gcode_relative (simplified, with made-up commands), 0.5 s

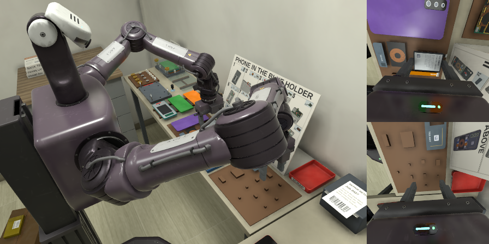R 519 -233 87, 0 -1 -100, 100 0 0, 61. L 533 154 35, 0 0 -100, 100 0 0, 74. Base. Camera 75 -651 723, 31 75 -58, 88 -45 -11

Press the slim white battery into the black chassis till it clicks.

T1 G91 G1 X0.0 Y-0.1 Z0.0
T2 G91 G1 X-29.9 Y-74.9 Z15.2 A0.0 B0.0 C0.0 S68.0
